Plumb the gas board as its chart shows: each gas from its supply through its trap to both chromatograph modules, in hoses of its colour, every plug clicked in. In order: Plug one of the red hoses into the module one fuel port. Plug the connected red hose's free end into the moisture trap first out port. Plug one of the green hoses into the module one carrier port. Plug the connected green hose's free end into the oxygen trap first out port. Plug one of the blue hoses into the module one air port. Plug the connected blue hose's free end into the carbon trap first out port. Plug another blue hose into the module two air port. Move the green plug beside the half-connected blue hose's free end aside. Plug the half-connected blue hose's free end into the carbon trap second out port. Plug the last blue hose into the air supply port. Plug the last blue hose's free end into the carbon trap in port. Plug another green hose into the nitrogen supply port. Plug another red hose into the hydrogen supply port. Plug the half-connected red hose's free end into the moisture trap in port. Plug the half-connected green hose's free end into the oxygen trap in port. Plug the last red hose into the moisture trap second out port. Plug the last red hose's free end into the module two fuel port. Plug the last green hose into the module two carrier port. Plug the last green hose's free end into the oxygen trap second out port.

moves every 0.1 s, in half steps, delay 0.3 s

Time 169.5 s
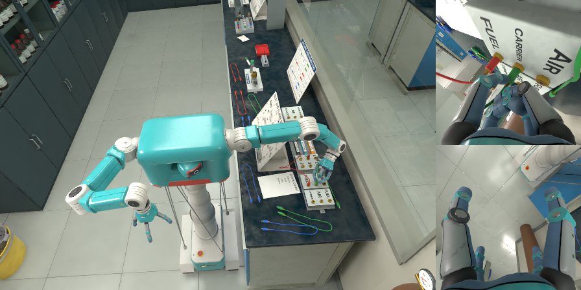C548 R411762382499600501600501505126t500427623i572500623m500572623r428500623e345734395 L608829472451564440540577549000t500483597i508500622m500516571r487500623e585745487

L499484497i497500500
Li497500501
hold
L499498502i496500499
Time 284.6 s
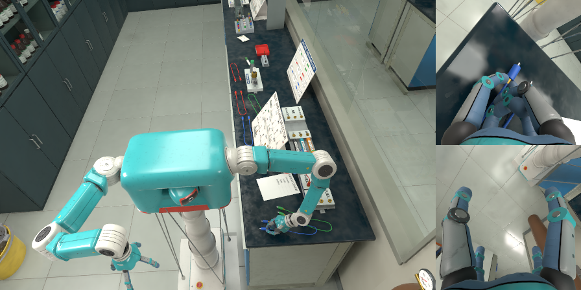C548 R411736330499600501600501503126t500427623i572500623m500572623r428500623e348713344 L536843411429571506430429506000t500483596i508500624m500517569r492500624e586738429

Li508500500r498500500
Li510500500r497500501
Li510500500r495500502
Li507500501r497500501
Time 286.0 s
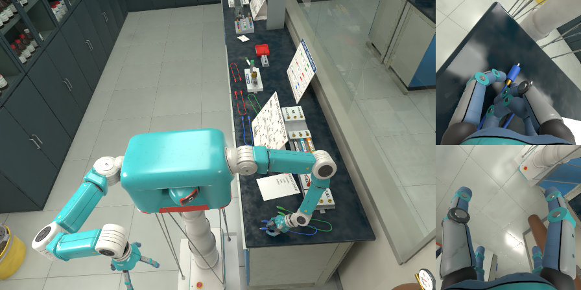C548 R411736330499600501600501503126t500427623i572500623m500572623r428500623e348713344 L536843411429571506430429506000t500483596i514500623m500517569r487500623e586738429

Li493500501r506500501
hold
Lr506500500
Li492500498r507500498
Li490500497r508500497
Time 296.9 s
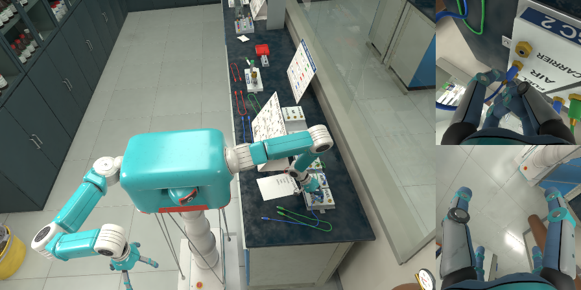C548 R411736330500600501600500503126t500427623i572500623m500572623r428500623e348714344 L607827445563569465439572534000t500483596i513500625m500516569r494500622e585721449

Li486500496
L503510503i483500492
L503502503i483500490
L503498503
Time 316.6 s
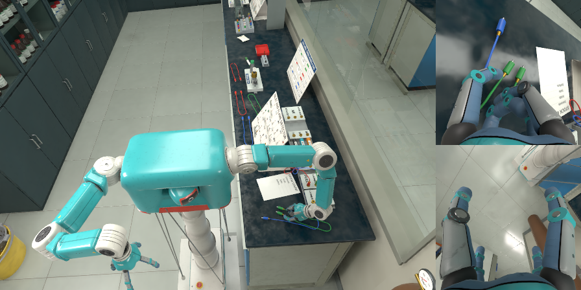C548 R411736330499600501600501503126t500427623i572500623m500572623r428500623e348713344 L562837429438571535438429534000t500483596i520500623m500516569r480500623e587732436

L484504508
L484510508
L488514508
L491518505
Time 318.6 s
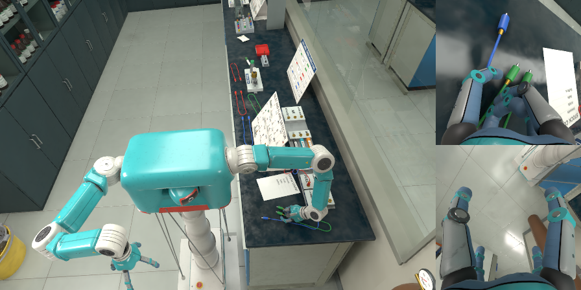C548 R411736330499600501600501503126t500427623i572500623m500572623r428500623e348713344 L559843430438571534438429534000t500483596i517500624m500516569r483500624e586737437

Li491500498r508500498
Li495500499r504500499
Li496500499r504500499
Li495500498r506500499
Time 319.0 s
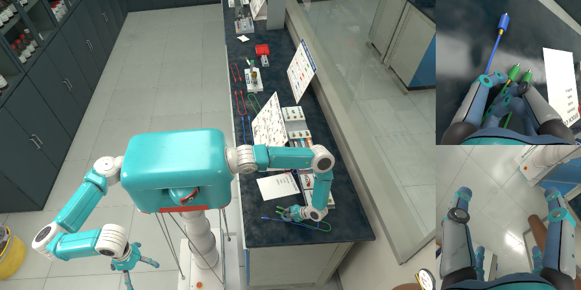C548 R411736330499600501600501503126t500427623i572500623m500572623r428500623e348713344 L559843430438571534438429534000t500483596i509500624m500516569r491500624e586737437

Li493500497r508500498
Li492500496r509500496
Li491500494r509500494
Li490500493r507500494
hold
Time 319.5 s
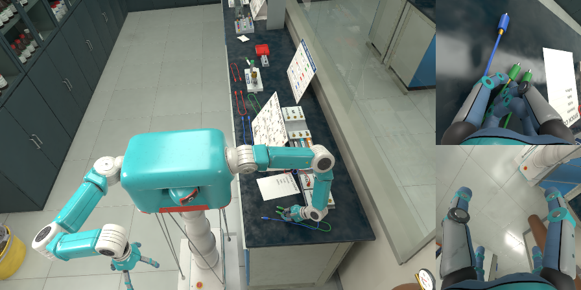C548 R411736330499600501600501503126t500427623i572500623m500572623r428500623e348713344 L559843430438571534438429534000t500483596i508500624m500517569r492500625e586737437

L500490500
L500480500
L499470502
L499466502
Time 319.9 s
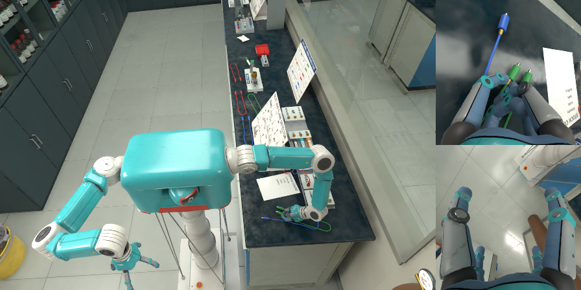C548 R411736330499600501600501503126t500427623i572500623m500572623r428500623e348713344 L559843430438571534438429534000t500483596i508500623m500516569r492500623e586737437

L501476503
hold
hold
L500498500
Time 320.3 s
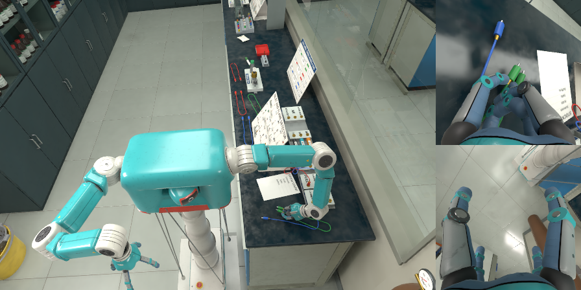C548 R411736330499600501600501503126t500427623i572500623m500572623r428500623e348713344 L558837430438571534438430535000t500483596i507500623m500517569r491500623e587731437

L499496497
L499490491499496502500
L501486481499488502500
L501486466500478500500
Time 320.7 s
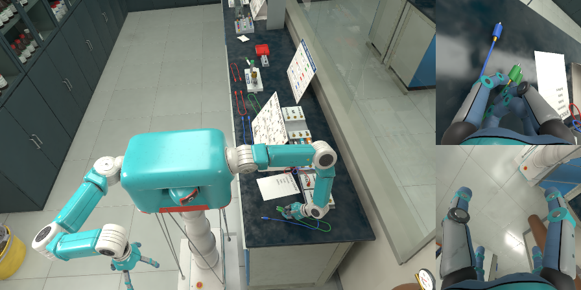C548 R411736330499600501600501503126t500427623i572500623m500572623r428500623e348713344 L558836430438571534438429534000t500483596i507500623m500516569r491500623e587731437

L500488454500470500500
L499494445500466500500
L499500441502462501500
L497506445502464501500e499514497
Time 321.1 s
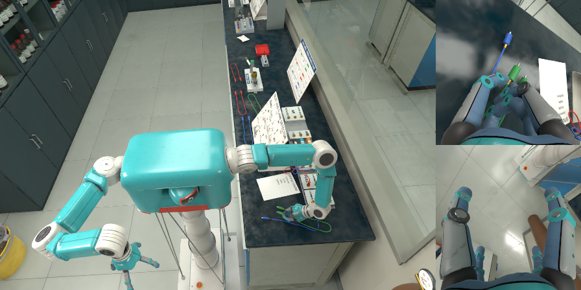C548 R411736330499600501600501503126t500427623i572500623m500572623r428500623e348713344 L558834423433571524434429525000t500483596i507500623m500516569r491500623e587729436

L498512449500468500500e499518493
L497518460500474500500
L497522475500484500500
L498522488498492499500
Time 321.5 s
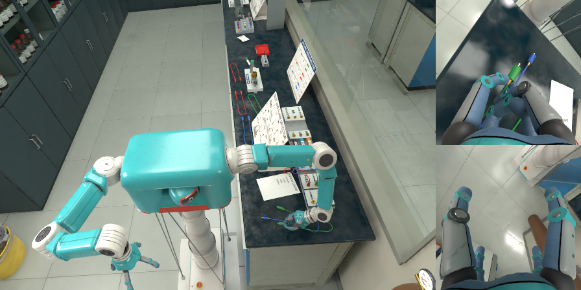C548 R411736330499600501600501503126t500427623i572500623m500572623r428500623e348713344 L558836410429570506430429506000t500483596i507500623m500517569r491500623e587732436

L499520497
L499514502
L499508502
hold
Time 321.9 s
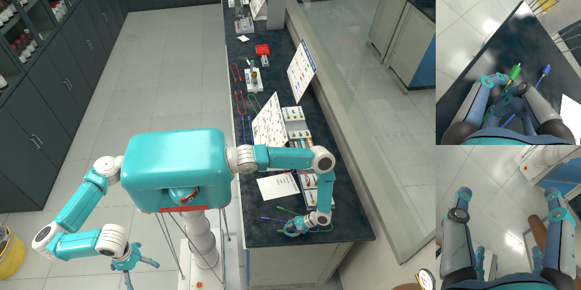C548 R411736330499600501600501503126t500427623i572500623m500572623r428500623e348713344 L558841406429571500429429501000t500483596i507500623m500516569r491500623e586738436

hold
hold
Li510500500r490500500
hold
Li510500500r490500500
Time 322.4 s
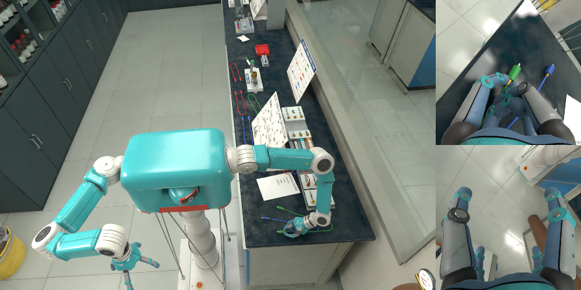C548 R411736330499600501600501503126t500427623i572500623m500572623r428500623e348713344 L558842406429571500429429501000t500483596i507500623m500516569r491500623e586739436

Li511500500r491500500
Li506500500r496500500
Li503500501
Li500500501
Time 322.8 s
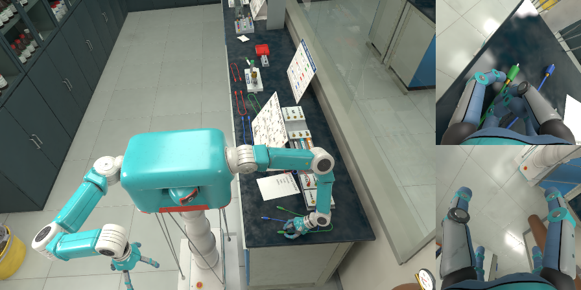C548 R411736330499600501600501503126t500427623i572500623m500572623r428500623e348713344 L558842406429571500429429501000t500483596i516500622m500516569r482500623e586739436

hold
Lr501500500
hold
hold
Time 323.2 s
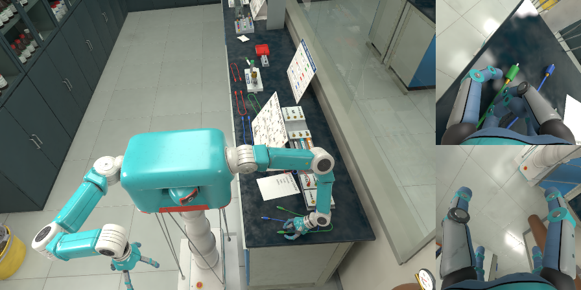C548 R411736330499600501600501503126t500427623i572500623m500572623r428500623e348713344 L558842406429571500429429501000t500483596i520500623m500516569r480500623e586739436

L499482502
L498468504499502497500e504472510
L490464513495506496500e504462517
L479466528493508495500
L472462540495514496500
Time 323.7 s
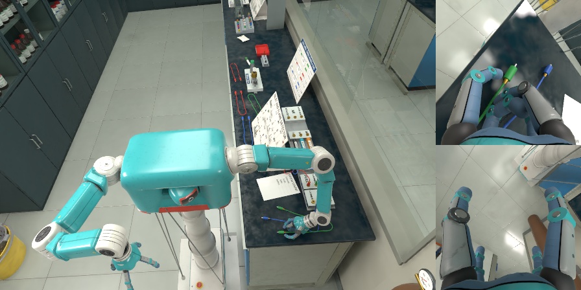C548 R411736330499600501600501503126t500427623i572500623m500572623r428500623e348713344 L558839406430571500429430502000t500483596i520500623m500517568r480500623e586736437

L464456550501520498500
L459456556506518502500
L456468558508512506500
L463502541507506505500
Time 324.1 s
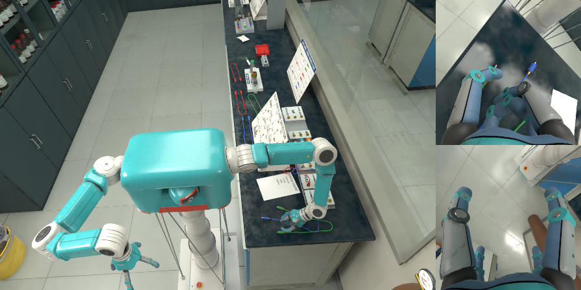C548 R411736330499600501600501503126t500427623i572500623m500572623r428500623e348713344 L552831415432573506427432511000t500483596i520500623m500516569r480500623e587724438

L473536523503502503500
L483544510
L488536503
L493520501
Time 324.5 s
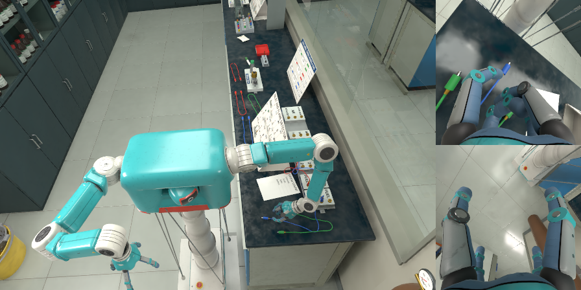C548 R411736330499600501600501503126t500427623i572500623m500572623r428500623e348713344 L544831424431571513430429513000t500483596i520500623m500517569r480500623e587725439

hold
hold
hold
L494502504
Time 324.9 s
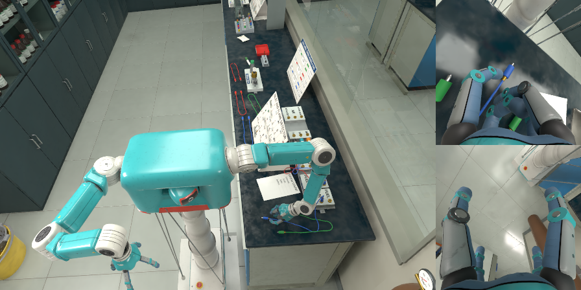C548 R411736330499600501600501503126t500427623i572500623m500572623r428500623e348713344 L542836424431571513430429512000t500483596i520500623m500516569r480500623e586731441

L489510506
L491518507
L494524504498498499500
L497524503
L497520503
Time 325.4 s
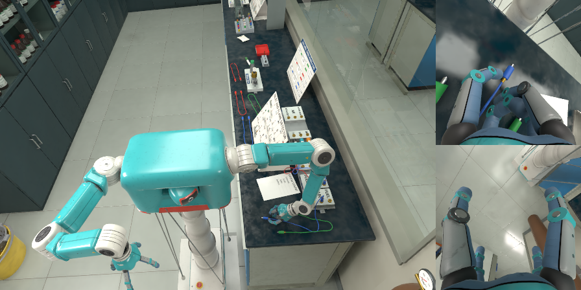C548 R411736330499600501600501503126t500427623i572500623m500572623r428500623e348713344 L540839425431571513430429512000t500483596i520500623m500516569r480500623e586733441

L499510502
hold
hold
hold
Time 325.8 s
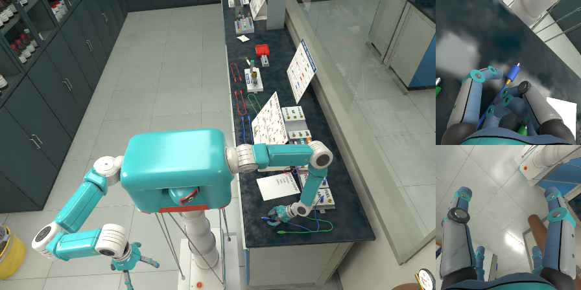C548 R411736330499600501600501503126t500427623i572500623m500572623r428500623e348713344 L540843425430571512430429512000t500483596i520500623m500517569r480500623e585738442

L500498500500502500500i499500501r499500501
L500496500500504500500
L500496500500504500500
hold
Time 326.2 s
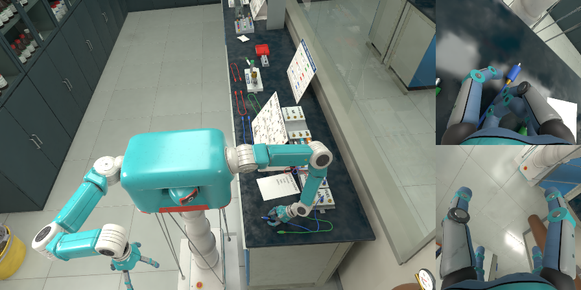C548 R411736330499600501600501503126t500427623i572500623m500572623r428500623e348713344 L540843425430571512430429513000t500483596i520500623m500516569r480500623e585738442

Lr501500500
Li501500500
hold
L499498502
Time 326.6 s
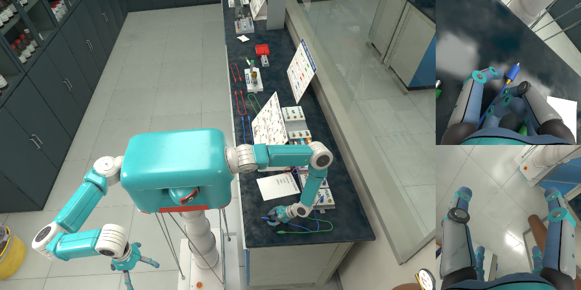C548 R411736330499600501600501503126t500427623i572500623m500572623r428500623e348713344 L540843425431571514431429514000t500483596i519500624m500517569r479500624e585738442

hold
Li500500499
hold
hold
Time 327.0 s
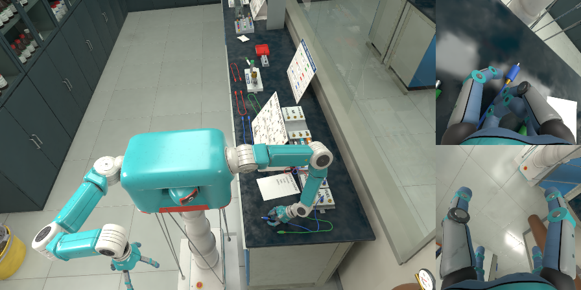C548 R411736330499600501600501503126t500427623i572500623m500572623r428500623e348713344 L540843425431571514431429514000t500483596i520500624m500516569r480500624e585738442

L497500501
hold
L498498499500502500500
L500498500r499500500
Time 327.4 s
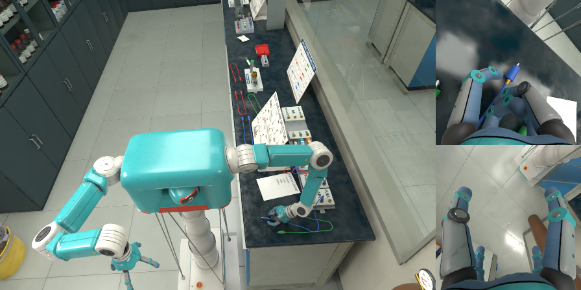C548 R411736330499600501600501503126t500427623i572500623m500572623r428500623e348713344 L539843425431571514431429514000t500483596i520500623m500516569r480500623e585738442

Lr499500499
hold
hold
hold
